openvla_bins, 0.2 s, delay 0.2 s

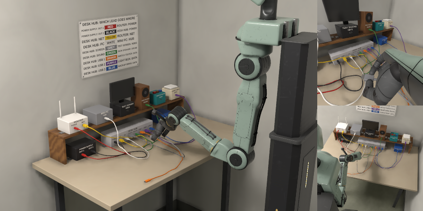R -28 165 2232, -53 75 39, 19 -35 92, 5, tips 23 39 128, 24 72 131, 8 54 75, -14 52 67. Base. Camera 1760, 0 -95 -32

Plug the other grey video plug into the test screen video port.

121 105 154 127 153 136 0 128 128 128 128 128 128 128 128 128 128 128 128 128 128 128
